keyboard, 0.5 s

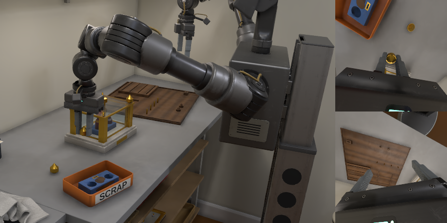R 94 341 1653, 0 100 0, 22 0 -97, 110. L -218 507 1130, 0 100 0, -96 0 29, 24. Base. Camera 1423, 3 35 94, 100 -8 0

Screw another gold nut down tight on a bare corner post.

L> d21 r56 w53 q39 x6
